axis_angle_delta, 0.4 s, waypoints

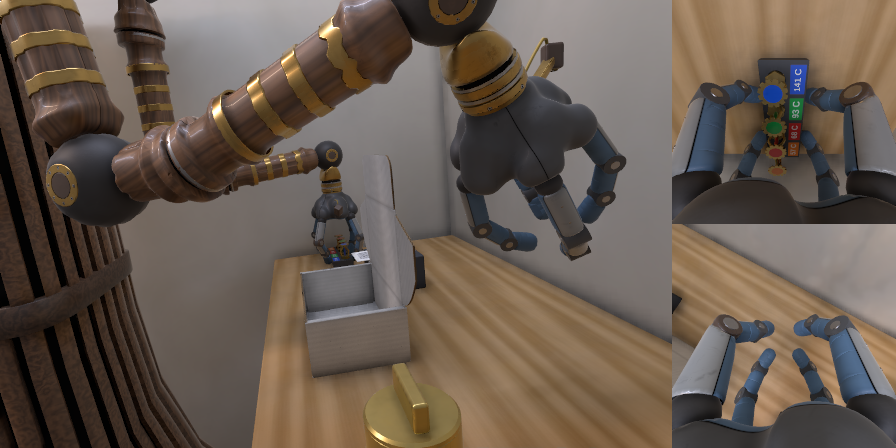R 659 -367 208, 53 31 -79, -13 -89 -43, 46, tips 0 -33 179, 33 0 179, 0 33 179, -33 0 179. L 475 334 18, 0 0 -100, -70 -72 0, 84, tips 0 51 179, 52 0 179, 0 -53 179, -51 0 179. Base. Camera 376 -777 319, 9 98 -19, 99 -11 -11

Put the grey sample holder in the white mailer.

right position: 0.0 0.0 0.0; gripper: 4.6; thumb: 0.0 0.0 0.0; index: 0.0 0.0 0.1; middle: 0.0 0.0 0.1; ring: 0.0 0.0 0.1
left position: 0.0 0.0 0.4; rotation: 0.60 0.76 0.25 0.1; gripper: 3.3; thumb: 0.0 -2.2 -0.8; index: -3.1 0.0 -1.1; middle: -0.1 3.1 -1.1; ring: 3.0 0.0 -1.1
base: -0.1 0.0 0.1
